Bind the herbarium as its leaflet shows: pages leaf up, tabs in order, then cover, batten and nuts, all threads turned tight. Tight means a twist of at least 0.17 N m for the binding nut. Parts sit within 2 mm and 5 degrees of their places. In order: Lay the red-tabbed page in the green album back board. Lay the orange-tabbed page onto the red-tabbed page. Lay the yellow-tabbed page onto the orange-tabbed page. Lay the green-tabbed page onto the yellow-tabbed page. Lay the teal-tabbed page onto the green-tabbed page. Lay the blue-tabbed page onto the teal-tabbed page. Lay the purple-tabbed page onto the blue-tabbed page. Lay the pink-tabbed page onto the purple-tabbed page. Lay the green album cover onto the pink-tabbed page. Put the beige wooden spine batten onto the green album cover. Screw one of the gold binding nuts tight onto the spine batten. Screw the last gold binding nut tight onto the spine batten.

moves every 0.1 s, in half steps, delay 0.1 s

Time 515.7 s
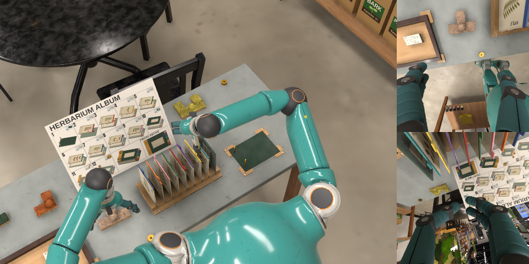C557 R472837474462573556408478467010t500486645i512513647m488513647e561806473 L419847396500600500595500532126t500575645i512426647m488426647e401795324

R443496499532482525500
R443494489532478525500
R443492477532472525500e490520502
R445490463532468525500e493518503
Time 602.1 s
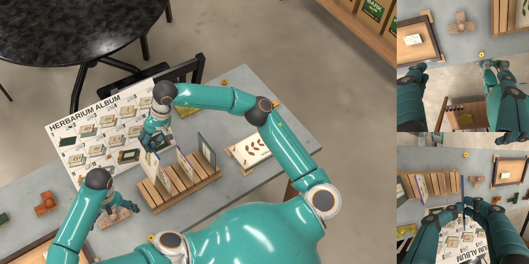C557 R450826449470594483420465450000t500494645i512508646m488508646e536800461 L419847396500600500595500532126t500575645i512426647m488426647e401795323

R589504550485498518500e607554555
R589512550487498516500e607554543
R589512550487500516500e607550531
R589514550487500516500
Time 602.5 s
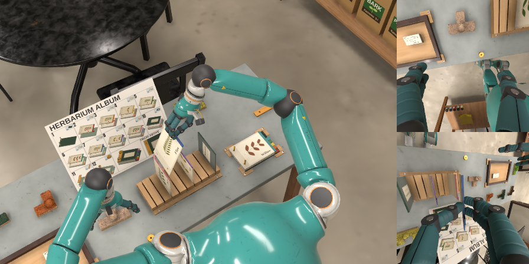C557 R469826460456586473428448454000t500494645i512508646m488508646e561811474 L419847396500600500595500532126t500575645i512426647m488426647e401795323

R589516550489500517500
R589516550487498516500
R589516550487498518500
R587518550489500519500
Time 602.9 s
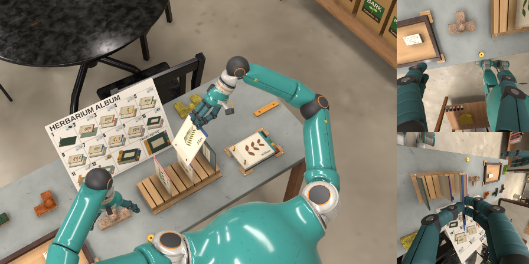C557 R489829471445576466435435460000t500494645i512508646m488508646e584822477 L419847396500600500595500532126t500575645i512426647m488426647e401795323

R588518548489500517500
R588520548487500516500t500519490i500484492m500483492
R587522550487500518500
R588528548487498518500
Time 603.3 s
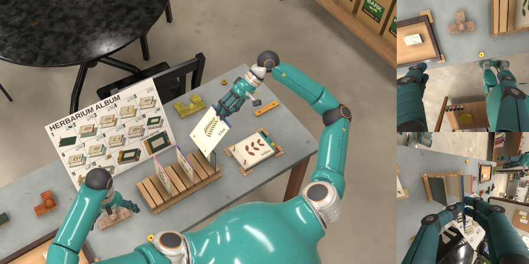C557 R509832482435565460445424466000t500494645i512508646m488508646e603831473 L419847396500600500595500532126t500575645i512426647m488426647e401795323

R584536543487498518500
R579548539487500520500e547550473
R576560532486500522500
R569572527486500522500
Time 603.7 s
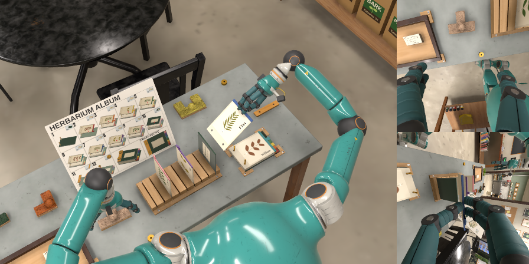C557 R528840492426550454457414473000t500494645i512508646m488508646e615840467 L419847396500600500595500532126t500575645i512426647m488426647e401795323

R561578522486500522500
R552588514485500520500
R549592512487500520500
R547594509486500522500
